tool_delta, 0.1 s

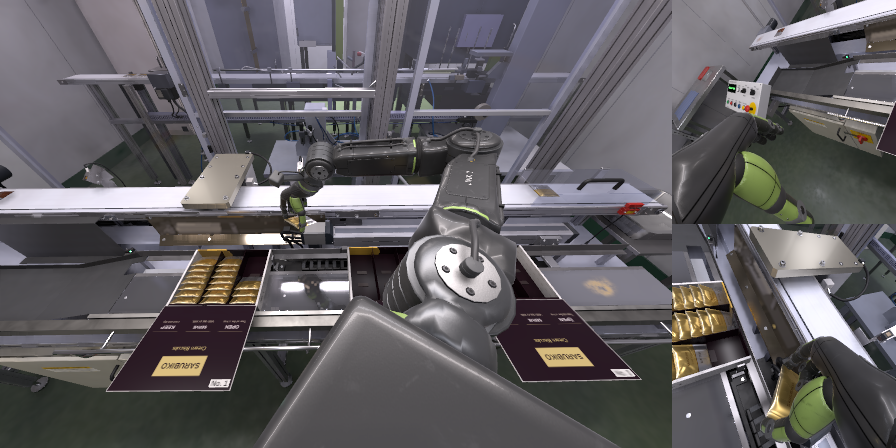R -122 453 457, -5 96 -27, -66 17 73, 44, tips 15 6 124, 15 86 125, 6 43 68, -10 42 61, -21 40 55. L -497 265 -52, 0 100 0, 83 0 -56, 96, tips 15 12 123, 21 -106 124, 4 -106 125, -13 -107 122, -28 -104 102. Base. Head -56 45. Camera 625, 0 71 71, 100 0 0

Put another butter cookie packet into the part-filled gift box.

R554516526506506470485t500505500i500496500m500500500r500500500l500500500 L500500500500500500500 B500500500 E501500
